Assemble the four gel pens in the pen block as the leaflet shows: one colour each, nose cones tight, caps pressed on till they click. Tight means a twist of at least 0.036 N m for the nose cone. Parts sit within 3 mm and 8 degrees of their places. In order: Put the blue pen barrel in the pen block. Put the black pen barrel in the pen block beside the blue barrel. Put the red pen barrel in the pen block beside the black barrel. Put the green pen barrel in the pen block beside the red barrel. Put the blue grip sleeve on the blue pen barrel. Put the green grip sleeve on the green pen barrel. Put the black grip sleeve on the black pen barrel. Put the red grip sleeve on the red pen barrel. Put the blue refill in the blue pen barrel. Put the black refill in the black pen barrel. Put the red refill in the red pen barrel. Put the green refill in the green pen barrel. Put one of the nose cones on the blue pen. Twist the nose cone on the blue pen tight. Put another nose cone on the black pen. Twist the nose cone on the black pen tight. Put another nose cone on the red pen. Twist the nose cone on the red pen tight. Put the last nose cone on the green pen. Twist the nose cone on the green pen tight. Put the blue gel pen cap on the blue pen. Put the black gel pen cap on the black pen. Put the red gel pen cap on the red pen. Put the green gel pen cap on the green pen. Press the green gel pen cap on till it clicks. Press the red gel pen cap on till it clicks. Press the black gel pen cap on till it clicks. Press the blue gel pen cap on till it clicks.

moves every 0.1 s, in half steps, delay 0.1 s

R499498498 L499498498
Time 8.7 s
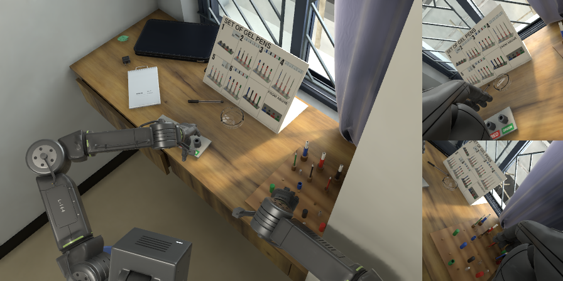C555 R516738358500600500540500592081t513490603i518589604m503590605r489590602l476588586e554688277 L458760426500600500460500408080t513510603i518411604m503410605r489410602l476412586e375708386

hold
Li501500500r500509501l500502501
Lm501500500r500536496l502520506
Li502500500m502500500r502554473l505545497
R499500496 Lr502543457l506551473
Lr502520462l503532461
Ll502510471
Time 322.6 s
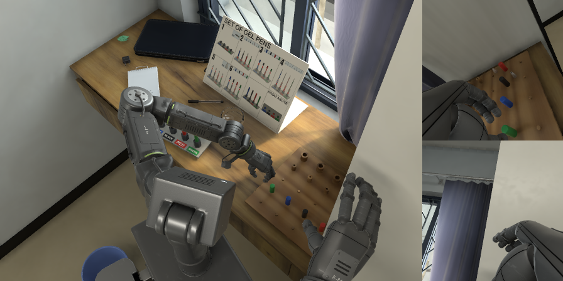C555 R525633312510542590558424529081t513490603i518589604m503590605r489590602l476588586e481676211 L514790411499600500407499536021t513477604i520444605m505443605r492466555l482467550e425722437

L605516404499516498500e648526514
L603520403500516500500e649532501
L595530410500514500500e637534490
L584544420499510498500e621538481
L564560441499506498500
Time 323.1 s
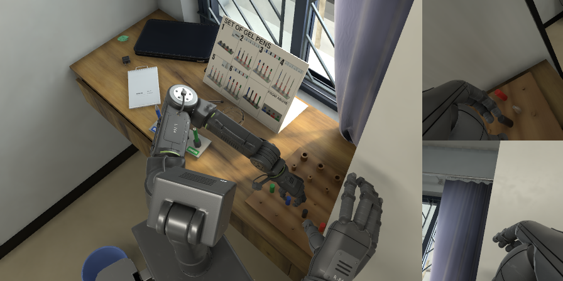C555 R526633312510542590558424529081t513490603i518589604m503590605r489590602l476588586e481676211 L535794391499600500411499546021t513477604i520444605m505443605r492466555l482467550e456727440

L543572459499504498500
L522568479
L507556491
L501534497
hold
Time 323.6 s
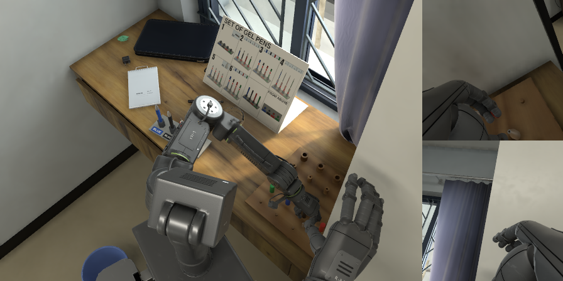C555 R526633312510542590558424529081t513490603i518589604m503590605r489590602l476588586e481676211 L545807382499600500413500549021t513477604i520444605m505443605r492466555l482467550e470736436

L498506501
hold
hold
hold
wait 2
L496498499
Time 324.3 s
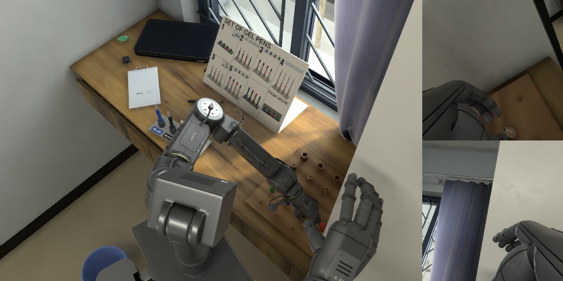C555 R526633312510542590558424529081t513490603i518589604m503590605r489590602l476588586e481676211 L545809382500600500413500549021t513477604i520444605m505443605r492466555l482467550e470737436

hold
L496496499
hold
L498498501
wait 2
L500510500
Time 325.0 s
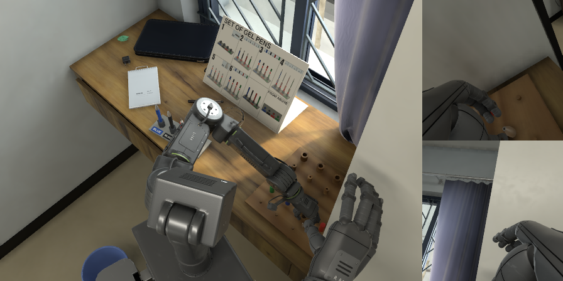C555 R526633312510542590558424529081t513490603i518589604m503590605r489590602l476588586e481676211 L545809382500600500413500549021t513477604i520444605m505443605r492466555l482467550e470737436

L502522499
L502534499
L502540499502500499500
L499538498
L499530498
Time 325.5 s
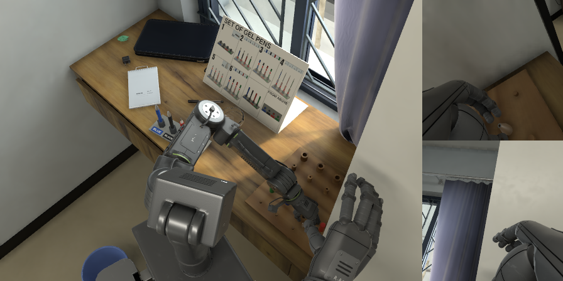C555 R526633312510542590558424529081t513490603i518589604m503590605r489590602l476588586e481676211 L545814382500600500413500549021t513477604i520444605m505443605r492466555l482467550e471740435

hold
hold
hold
Lt500499501i500503500m500502501
Lt500497501i500505500m500504501
Lt500496500i500506500m500505500
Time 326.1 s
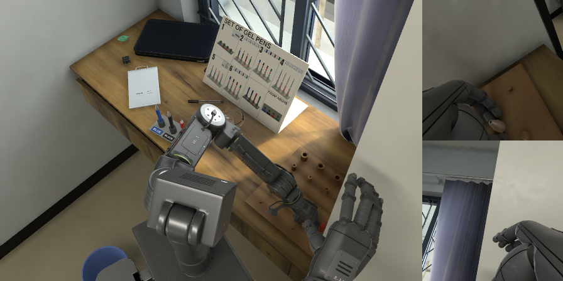C555 R526633312510542590558424529081t513490603i518589604m503590605r489590602l476588586e481676211 L545818382500600501413500549020t513477605i520445605m505444605r492466555l482467550e471742434

Lt500494500i500506500m500506500
Lt500494500i500506500m500506500
Li500506500m500505500
Lt500500499i500501500m500506500
Lt500497499i499502499m500501499
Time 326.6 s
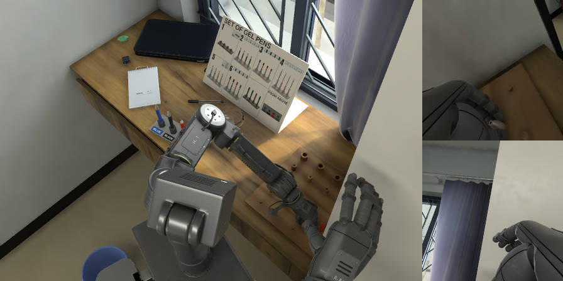C555 R526633312510542590558424529081t513490603i518589604m503590605r489590602l476588586e481676211 L545818382500600501413500549008t512472605i521452606m505452606r492466555l482467550e471742434

Lr500500499
Ll501500499
L497500499
hold
hold
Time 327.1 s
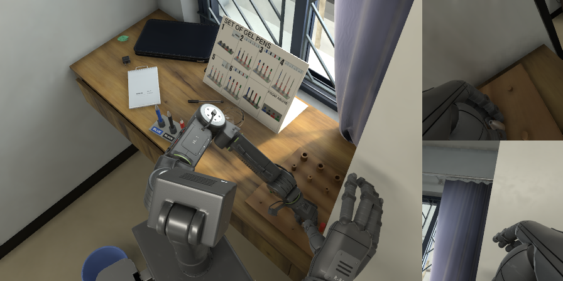C555 R526633312510542590558424529081t513490603i518589604m503590605r489590602l476588586e481676211 L545818382500600501413500549008t512472605i520452606m505451605r492466555l482467549e471742434

L497482499
L496464501
L485444512500494500500
L469432526500486500500e453460523
L447434547500470500500
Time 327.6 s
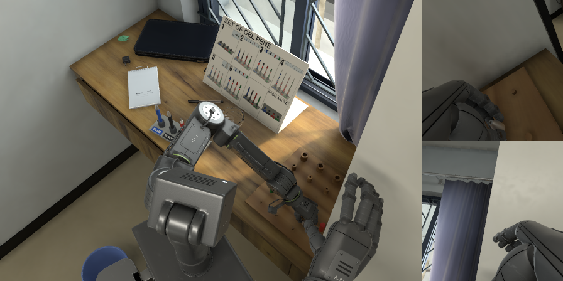C555 R526633312510542590558424529081t513490603i518589604m503590605r489590602l476588586e481676211 L544812383500600501412500548008t512472605i520452606m505451605r492466555l482467549e467738436

L430440564500456500500
L420456572500442500500
L418464573500436500500
L420470572500432500500
L420472572500432500500
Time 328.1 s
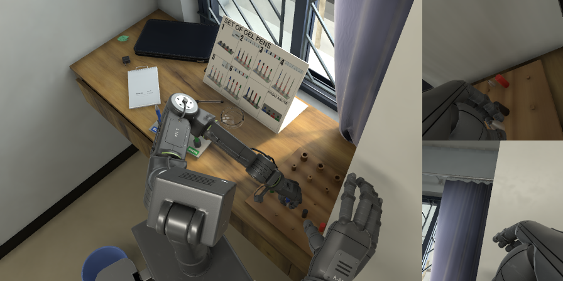C555 R526633312510542590558424529081t513490603i518589604m503590605r489590602l476588586e481676211 L531802395500600500402500519008t512472605i520452606m505451605r492466555l482467549e449734439

L420474574500432500500
L422474571500432500500
L422474573500432500500
L422474571500430500500
L420474574501430502500
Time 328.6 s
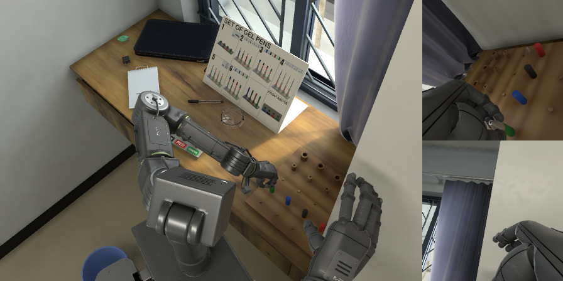C555 R525633312510542590558424529081t513490603i518589604m503590605r489590602l476588586e481676211 L513796412501600500406500465008t512472605i520452606m505451605r492466555l482467549e426727437

L420474572501432502500
L422474571501432502500
L422474571500432500500
L422474571500432500500
L422474573503432501500
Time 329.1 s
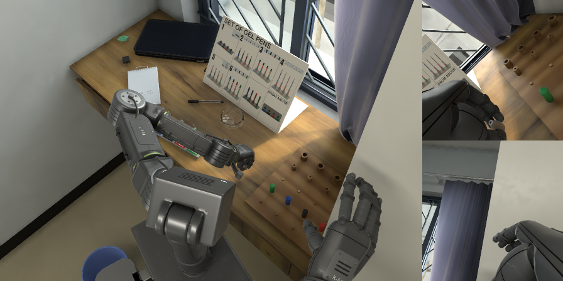C555 R525633312510542590558424529081t513490603i518589604m503590605r489590602l476588586e481676211 L497790427501600500434500425008t512472605i520452606m505451605r492466555l482467549e412718432

L422472573501432502500e456478473
L422472573501430502500
L422474571500430500500
L422474571500432500500
L422474571501432502500
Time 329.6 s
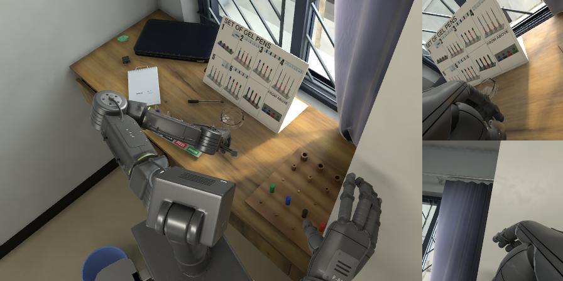C555 R525633312510542590558424529081t513490603i518589604m503590605r489590602l476588586e481676211 L482785441501600500474500404008t512472605i520452606m505451605r492466555l482467549e405714427

L422474573501432502500
L422474573501432502500e489474487
L422474573500432500500e497456491
L424474570500432500500e509442497
L424472572501432502500e513442500
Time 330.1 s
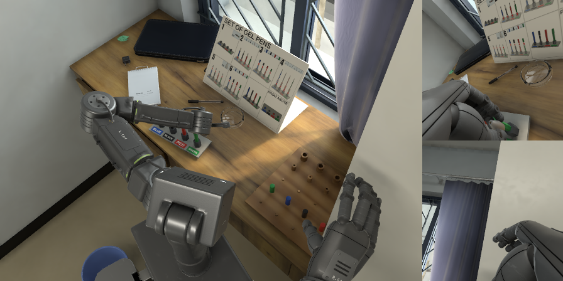C555 R525633312510542590558424529081t513490603i518589604m503590605r489590602l476588586e481676211 L463779458501600500528500404008t512472605i520452606m505451605r492466555l482467549e400706423

L420476574501436502500e519440499
L419482576501442502500e519446499
L427502567500456500500e522456503
L441518555502472499500e524466506
L464532535502486499500e526482512
